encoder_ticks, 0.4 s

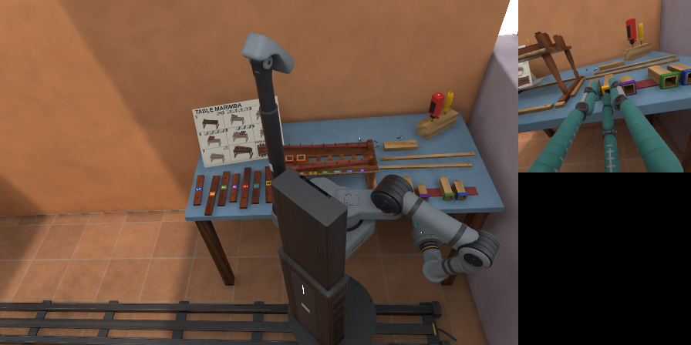R joints 47 35 95 114 30 85 -77, 396 -96 59, 67 74 -1, 65 -59 48, 26. Torso joints 745. Base. Camera -547 -501 1329, 36 58 -73, 75 -64 -15
2579,2444,3127,3343,2389,3018,1175,26,745,0,0,2048

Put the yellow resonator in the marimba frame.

2553,2462,3186,3309,2425,3027,1129,26,745,0,0,2048
